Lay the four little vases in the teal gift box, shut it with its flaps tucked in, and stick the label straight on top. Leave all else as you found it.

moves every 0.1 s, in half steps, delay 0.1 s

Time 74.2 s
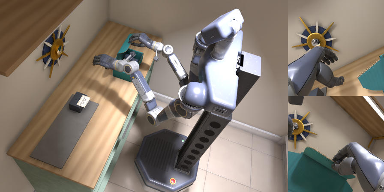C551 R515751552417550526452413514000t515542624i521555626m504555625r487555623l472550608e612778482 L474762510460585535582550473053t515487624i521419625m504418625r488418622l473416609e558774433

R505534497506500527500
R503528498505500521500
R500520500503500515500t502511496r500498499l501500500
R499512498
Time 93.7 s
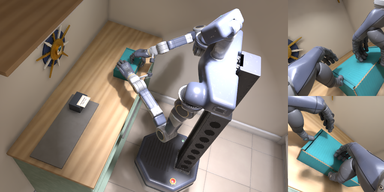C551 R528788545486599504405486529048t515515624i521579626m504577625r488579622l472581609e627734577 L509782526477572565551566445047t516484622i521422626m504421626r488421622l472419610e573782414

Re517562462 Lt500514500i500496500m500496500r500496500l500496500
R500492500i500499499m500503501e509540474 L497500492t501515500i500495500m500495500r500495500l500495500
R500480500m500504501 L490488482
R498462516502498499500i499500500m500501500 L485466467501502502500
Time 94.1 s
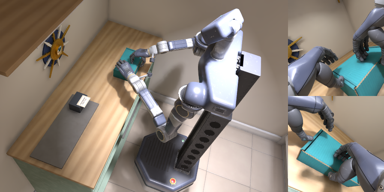C551 R528787545486599504405486529049t515515624i522578625m504579626r488579622l472581609e631746570 L508782525478573565552565445056t517489622i521418626m504417626r488417622l472415610e573782414

R495448535502492496500m500499500 L482440449503504505500t499506500
R492456556503484493500 L481428433504504507500t499494502
R488474576504478492500 L481436421506506508500t499492503
R487482584504478492500 L472458415506506508500
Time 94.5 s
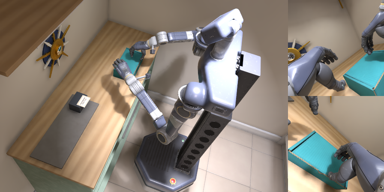C551 R527778555490599505403489521049t515515624i521578625m504579626r488579622l472581609e630736576 L504769513477571567548568445063t516495623i521417626m504416625r488416622l472414610e574782411

R486484582504478492500 L458484410506506508500
R488488564504482495500e493448514 L452500407506506508500
R494490541503488498500e493470507 L452504407506506508500
R499494520502494499500 L453504406506506508500
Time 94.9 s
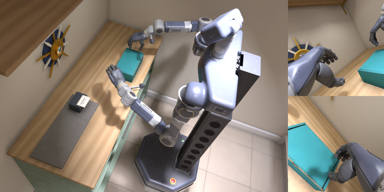C551 R524776571494600507400494506049t515515624i521578625m504579626r488579622l472581609e630722580 L494766494476566571541573446059t516490625i521417626m504416625r488416622l472414610e577782409

L453504406506506508500
L452504407504506509500
L453506409503506508500
L453506409504506507500
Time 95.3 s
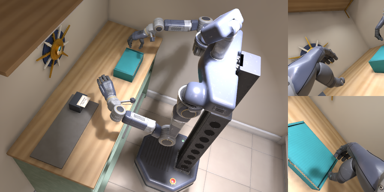C551 R524775573494600507400494504049t515515624i521578625m504579626r488579622l472581609e630721580 L484767474475562574533578447058t516490625i521417626m504416625r488416622l472414610e574782409

L452506407506506508500
L452504407506506508500
L452506407504504507500
L453506406504504507500
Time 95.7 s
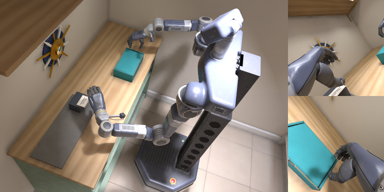C551 R524775573495600507400494504049t515515624i521578625m504579626r488579622l472581609e630721580 L473768453474557578526582449058t516490625i521417626m504416625r488416622l472414610e564780408

L453506409504506507500
L458522427504506509500
L462542451504506509500
L475544478504506507500
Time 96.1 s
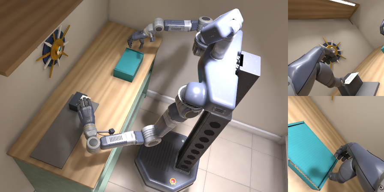C551 R524775573495600507400494504049t515515624i521578625m504579626r488579622l472581609e630721580 L463772436474552581518585451058t516490625i521417626m504416625r488416622l472414610e550776403

L490534500
L499520506499500503500
hold
L502500499500500500500
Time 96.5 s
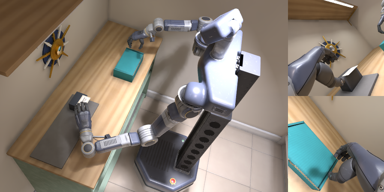C551 R524775573495600507400494504049t515515624i521578625m504579626r488579622l472581609e630721580 L460778435475550583515587452058t516490625i521417626m504416625r488416622l472414610e545773401

L502500499
Rt500502500i500498500m500497499r500498500l500499500 Li500501500m500502500r500502500
Rt500505500i500495500m500494499r500495500l500496500 L501502502t499496500i500504500m500505500r500505500l500504500
Rr500495500 L502508503m500505500
Rt500505500i500495500m500495500r500495500l500496500 L500516507t500496500i500504500m500505500r500505500
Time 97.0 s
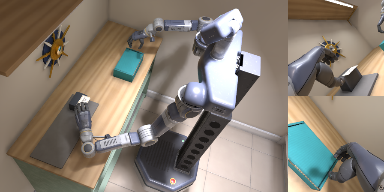C551 R524775573495600507400494504042t515518624i521575625m504575625r488576622l472579609e630721580 L460779436475550583515587452054t515488625i521419626m504419626r488419622l472416610e545773401

Rt500504500i500495500m500496500r500495500l500496500 L498526511t500496500i500505500m500505500r500505500l500503500
Rt500504500i500495500m500496500r500495500l500496500 L497532514t500496500i500505500m500505500r500505500l500503500
Rt500504500i500495500m500496500r500495500l500496500 L497534517t500496500i500506500m500505500r500505500l500503500
Rt500505500i500495500m500496500r500495500l500495500 L496528522t500496500i500506500m500505500r500505500l500503500
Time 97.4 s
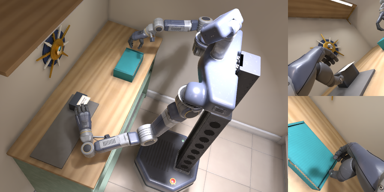C551 R524775573495600507400494504032t515522625i521569625m504569625r488570622l472574609e630721580 L459785439475550583515587452043t515484625i521425626m504426626r488425622l472420610e545773402

Rt500505500i500495500m500496500r500495500l500495500 L494522526t500496500i500506500m500505500r500505500l500503500
Rt500505500i500495500m500496500r500495500l500495500 L493514529t500495500i500506500m500505500r500505500l500503500
Rt500505500i500495500m500496500r500495500l500495500 L493506529t500495500i500507500m500506500r500505500l500503500
Rt500505500i500495500m500496500r500495500l500494500 L494500526t500495500i500507500m500506500r500505500l500504500
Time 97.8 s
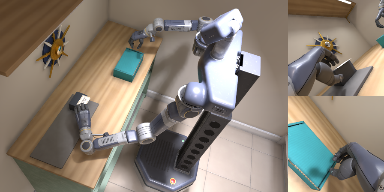C551 R524775573495600507400494504021t516528625i521563625m504564625r488564622l472568609e630721580 L457790445475550583515587452032t515479625i521432626m504432626r488431622l472424610e543772404

Rt499505500i500495500m500496500r500495500l500494500 L494498523t500495500i500507500m500506500r500505500l500504500
Rt499505500i500494500m500496500r500495500l500494500 L495498518t500495500i500507500m500506500r500505500l500504500
Rt500505500i500494500m500496500r500495500l501494500 L498498511t500495500i500507500m500506500r500505500l500505500
Rt500505500i500494500m500496500r500495500l501494500 L501498504t500495500i500507500m500506500r500505500l501505500
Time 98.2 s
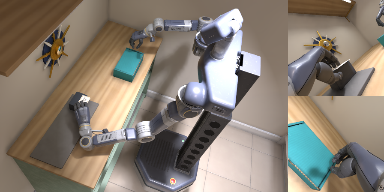C551 R524775573495600507400494504009t515534625i521557626m504560625r488557622l472560610e630721580 L456790450475550583515586452018t515473625i521441626m504439626r488438622l472429610e542771405

Rt500505500i500495500m500496500r500494500l500494500 Lt500495500i500507500m500506500r500505500l501506500
Rt500505500m500495501l500495500 Lt500494499i500506499m500506499r500506500l500506500
Rt500505499m500495500 Lt500494500m500506500r500506500l500506500
Rt500503500i500498499m500497500 Lt500495500m500501499r500506500l500506500
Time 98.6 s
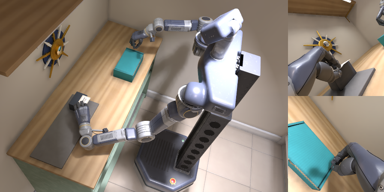C551 R524775573495600507400494504000t515539625i521552626m504554626r488551622l472553610e630721580 L456790450475550583515587452006t515468624i521448626m504445626r488444622l472436610e542771406

Rt501507498i500496498m500499499 Lt499497500m500500499l500506500
Rt501511496i500493497m500499498 Lt500494498i499505499m500503498r500506500l500512500
Rt501505498i500497499m500500499 L500500500t501489496i499509497m500506498
L500496500t502483493i499512495m500507497r500503498
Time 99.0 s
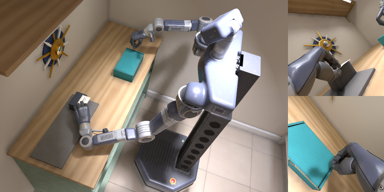C551 R524775573495600507400494504000t515543624i521552626m504552624r488551622l472553610e630721580 L456790450475550583515587452003t515465625i521448626m504446625r487450623l472446610e542771406

Rt501503499 L500494500498502501500t501485495i499512495r501505498l501503499
L501488502497504502500i499513495m500505498
L502480503494506506500r501503499
L504472507494510509500t500487495i498513495r501503499
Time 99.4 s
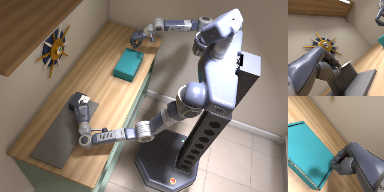C551 R524775573495600507400494504000t515542624i521552626m504552624r488551622l472553610e630721580 L456787450475551583512586451000t516462624i522450626m504451624r488453622l473451609e541771406

L504468509493514512500t500485494m501502500r500502499
L503464512491516516500i498509496m500501501r500501499
L504458517491516516500t501482493i499506497m500502499
L508456519492514513500t501484494i499504498r500501500
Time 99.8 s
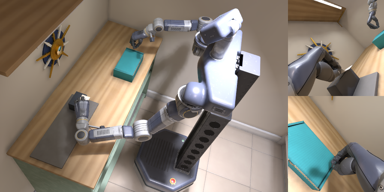C551 R524775573495600507400494504000t515542624i521552626m504552624r488551622l472553610e630721580 L456781453479554582498583445000t516463624i521455624m504451625r488454621l473451609e538769405

L508456519496510508500m501505497r500500501
L513450527498506504500
L523448538r500501500
L540464555
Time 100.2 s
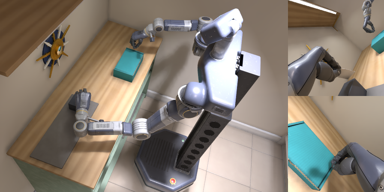C551 R524775573495600507400494504000t515542624i521552626m504552624r488551622l472553610e630721580 L459771459481556581490581442000t515463624i520454624m504451624r488454621l473451609e537768407

L555484574
Rt500503499 L563494586
L564496587e552526516
L564498587
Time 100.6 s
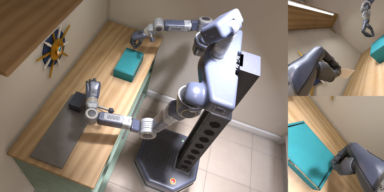C551 R524775573495600507400494504000t515542624i521552626m504552624r488551622l472553610e630721580 L470767476481556581490581442000t515464624i520454624m505451624r488455621l473451609e546774412

L563496586
L563496586
L563496586
L563496586
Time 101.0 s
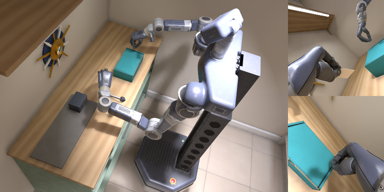C551 R524775573495600507400494504000t514542624i521552626m504552624r488551622l472553610e630721580 L484766496481556581490581442000t515464624i520454624m505451624r488455621l473451609e556778415

L563496586500498500500i500504499m500505497
L562496584
L563496583
L562498584
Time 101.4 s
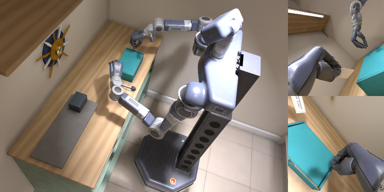C551 R524775573495600507400494504000t514542624i521552626m504552624r488551622l472553610e630721580 L498766516481556581491581442000t515463624i520452625m504452624r488455621l473451609e562779417

L559500583t502485495i500508497
L551502579
L545504573
L541508571
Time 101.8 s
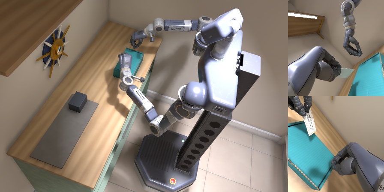C551 R524775573495600507400494504000t514542624i521552626m504552624r488551622l472553610e630721580 L510766535481556581491581442000t516463624i522452625m504452624r488455621l473451609e563779421

L536512567
L526510553i498506498m501506497
L518506534
L511502517
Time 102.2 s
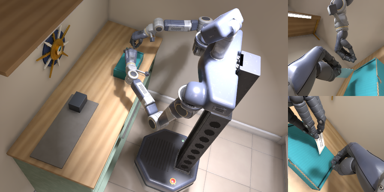C551 R524775573495600507400494504000t514542624i521552626m504552624r488551622l472553610e630721580 L516769548481556581491581442000t516463624i521452625m505452624r488455621l473451609e561777427

hold
hold
hold
hold
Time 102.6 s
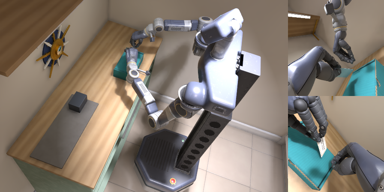C551 R524775573495600507400494504000t514542624i521552626m504552624r488551622l472553610e630721580 L517769550481556581491581442000t516463624i521452625m505452624r488455621l473451609e561777428

hold
L501496497
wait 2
Lm500506496
hold
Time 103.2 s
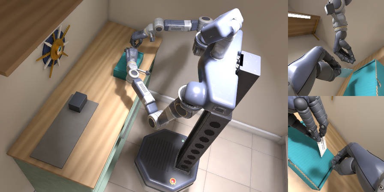C551 R524775573495600507400494504000t514542624i521552626m504552624r488551622l472553610e630721580 L517769550481556581491581442000t516463624i521452625m505452624r488455621l473451609e561777428

L502500496501502502500
L504504495501506504500
R501500494 L506510491502512506500
R499502488 L510516486503522512500
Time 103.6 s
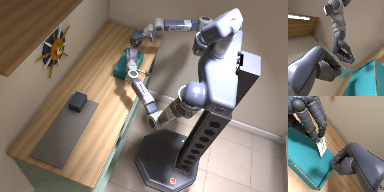C551 R524775573495600507400494504000t514542624i521552626m504552624r488551622l472553610e630721580 L518770549482555581487581442000t516463624i521452625m505453624r488455621l473451609e560777428

R494508477502498499500 L512522485504526517500
R491514465 L507528488503518512500
R488520457 L504534492502510506500
R489522455 L504530495
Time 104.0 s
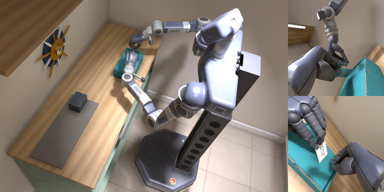C551 R522778568495600507400495504000t514542624i521552626m504552624r488551622l472553610e628722581 L519776547489552585471580447000t516463624i521452625m505453624r488455621l473451609e559776429

R491522458e476516500 L502524496
R493522468 L502516496
R495524475 L502510496
R496522483
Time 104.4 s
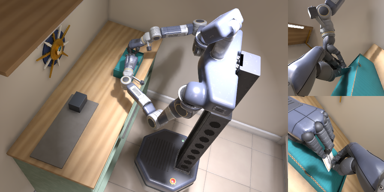C551 R520784560495600507400495504000t514542624i521552626m504552624r488551622l472553610e623726580 L520780547490552585470580448000t516463624i521452625m505453624r488455621l473451609e560776429

R499516491
R501510494
R502506496t501504499 L501498497
Rt502511496i499493497m500499499
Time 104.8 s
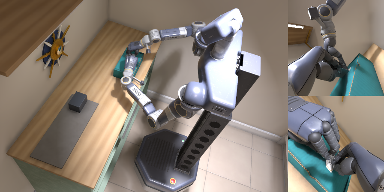C551 R519787558495600508400494503000t514542624i521551626m504552624r488551622l472553610e622730580 L520781547490552585470580448000t516463624i521452625m505453624r488455621l473451609e560776429

Rt503517493i499490496m500497499
hold
hold
Lt501490497i500503499m500504498
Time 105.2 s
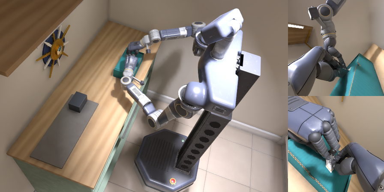C551 R519787558494600508400494503000t514544623i521551626m504552624r488551622l472553610e622730579 L520781547490552585470580448000t516463624i521452625m505453624r488455621l473451609e560776429

L502498496t500498500i500501500m500501500
L504496495t500501500i500499500m500499500r500499500l500499500
Lt500502500i500497501m500497500r500497500l500497500
Rt502511496i499492497m500499499 L505498497t500503500i500493502m500496500r500496500l500496500
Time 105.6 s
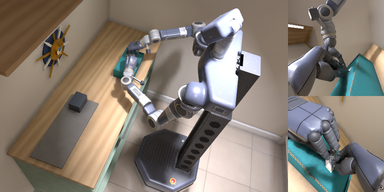C551 R519787558494600507400494503000t514544623i521551626m504552624r488551622l472553610e622730579 L520781546490552585470580448000t515465625i521453625m505452624r488455621l473451609e560776429

Rt501502499i500497499m500501500 L505498497t500504499i500491501m500492500r500492500l499494500
Rt501501499i500498499 L504496495t500509499i500485501m500487501r500488500l500484500
Rt501501499 L504496495t501509499i500490499m499489501r500485501l500486500
Lt501507499i500492499m499492501l501492500
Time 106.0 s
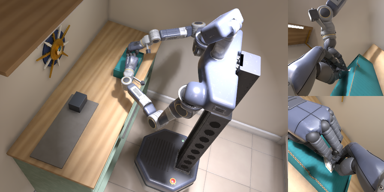C551 R519787558494600507400494503000t514542623i521551625m504552624r488551622l472553610e622730579 L521781546490552585470580448017t515473624i521441626m505441624r488445621l472439609e560777428

Lr500493501l500497500
L501498494
L502498492t500499500
L501496487t500497500l500499500
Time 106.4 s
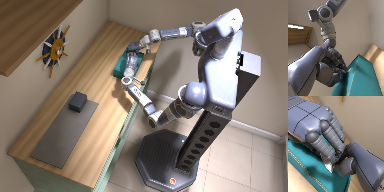C551 R519787558494600507400494503000t514542623i521551625m504552624r488551622l472553610e622730579 L521781546490552585470580448028t515479624i520436625m504436625r488435622l472434609e560777428

L502496482t500496500
Ri500499500 L503496479t501496500
L503496479t501496500
L500496476
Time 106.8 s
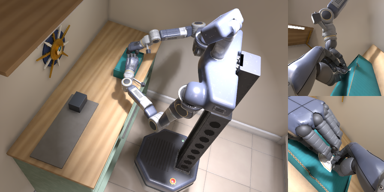C551 R519787558495600507400494503000t514542623i522550625m504552624r488551622l472553610e622730579 L521780543490552585470580448024t515476624i520436625m504436625r488435622l472433609e562778426

L501496473
L502494474t500498500
L502494482
L500500490t500498500
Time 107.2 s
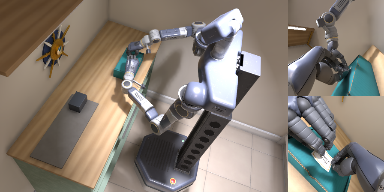C551 R519787558495600507400494503000t514542623i522550625m504552624r488551622l472553610e622730579 L521779538490552585470580448022t515473624i520436625m504436625r488435622l472433609e564779423

L501500497t500497500
Lt500498500
hold
hold
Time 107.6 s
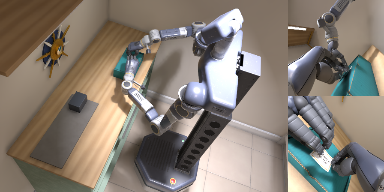C551 R519787558495600507400494503000t514542623i522550625m504552624r488551622l472553610e622730579 L521779537490552585470580448020t515471624i520436625m504436625r488435622l472433609e564779422

hold
L505498497
Rt501502499 L511500498497500499500
L519500497496500501500
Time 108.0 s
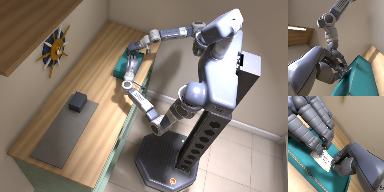C551 R519787558495600507400494503000t514542623i522550625m504552624r488551622l472553610e622730579 L522779537490552585470580448020t515471624i520436625m504436625r488435622l472433609e564779422

L527500496494500499500
L526506499493500500500
L521508505493500500500
L513510508494500499500
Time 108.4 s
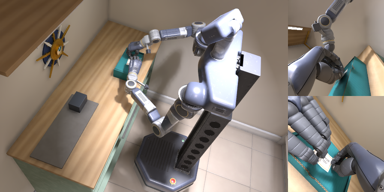C551 R519787558495600507400494503000t514541623i522550625m504552624r488551622l472553610e622730579 L527781537490556582471577444020t515471624i520436625m504436625r488435622l472433609e566780420

L507510510496502498500
L503508508497500499500
L503504505498500501500
hold
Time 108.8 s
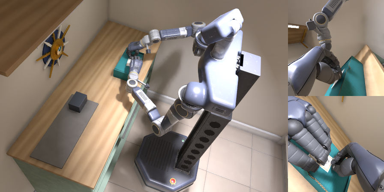C551 R519787558495600507400494503000t514541623i522550625m504552624r488551622l472553610e622730579 L528783539491559580471576441020t515471624i520436625m504436625r488435622l472433609e566780421

hold
hold
L497504499
L494508499
L493506500
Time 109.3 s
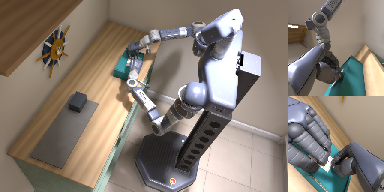C551 R519787558495600507400494503000t514541623i522550625m504552624r488551622l472553610e622730579 L528784540491559580471575441020t515471624i520436625m504436625r488435622l472433609e566780422

L488502501
L488498501
Rt501503500 L488498501
L490498500t497500500
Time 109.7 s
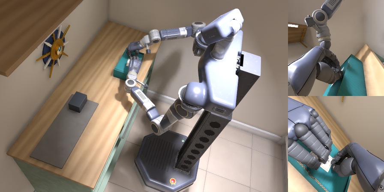C551 R519787558495600507400494503000t514541623i522550625m504552624r488551622l472553610e622730579 L526784540491559580471575441020t518471624i520436625m504436625r488435622l472433609e565779423

Ri500496499r500496500l500498500 Lt496500500
Rt501503499l500496500 Lt495500500
Lt494500500
Ri499497499r500501500l500499500 L497496499t493500500
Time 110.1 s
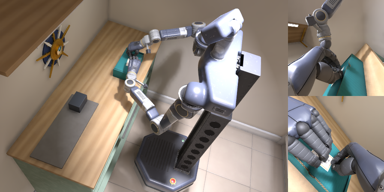C551 R519787558494600508400494504000t514542624i522550626m504553624r488547622l472550610e622730579 L525784540491559580471575441019t518471624i520436625m504436625r488435622l472433609e564779423

Ri499499499r500504500l500504500 L497494499
L497492499t494500500
L499490498
L500492500
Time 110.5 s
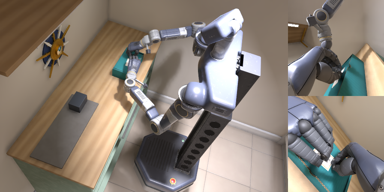C551 R519787558495600507400494503000t513541623i521550625m504553624r488551622l472553610e622730579 L525783540491559580471575441018t513470624i520436625m504436625r488435622l472433609e564779423

L500494500t499501500
Lt501501500
L501496497t502501500
Lt503500500
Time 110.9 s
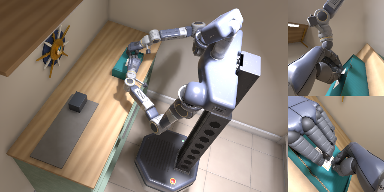C551 R519787558495600507400494503000t513541623i521549625m504553624r488551622l472553610e622730579 L525782541491559580471575441020t511471624i520436625m504436625r488435622l472433609e563779423

Rt501503499
Lt502499500
L502500499500498500500
R504498502501496497500 L498498501499492498500
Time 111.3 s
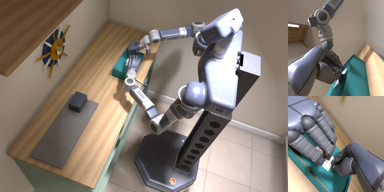C551 R519787558495600507400494503000t513541623i521549625m504553624r488551622l472553610e622730579 L524782541491559580471575441020t514471624i520436625m504436625r488435622l472433609e563779423

R504494507501490497500i501501500 L495496503498486494500t501500500
R505492514500480500500t501503499 L495496503499478491500
R507494522500474500500 L492498503496472491500
R507498522500478500500 L494498502496470491500
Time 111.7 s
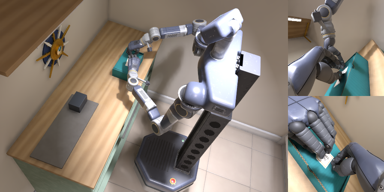C551 R520786561495600507400496492000t513541623i522549625m504553624r488551622l472553610e623726580 L523782542483561577483576437019t515471624i520436625m504436625r488435622l472433609e566779422

R506504515500484500500e504488502 L497498502498468489500
R504506507e501492502 L497498502498468489500
R503504501501498502500e500498500 L497498502497472492500
R501504497t501506498i500500499m500499500 L498498504497474492500
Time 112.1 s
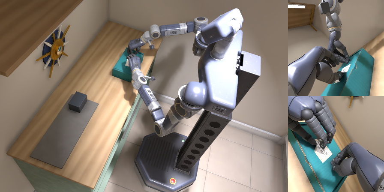C551 R521787564494600506402496483000t513541623i522549625m504553624r488551622l472553610e624723581 L521782542471565570504574433019t515471624i520436625m504436625r488435622l472433609e569780421

Rt502512495i499496498m500498499 L499500503499474491500
Rt503515493i499495497m500497498 L498500501499474491500
Rt503515494m500497499 L497502499497474492500
R501502497 L497502499497474492500
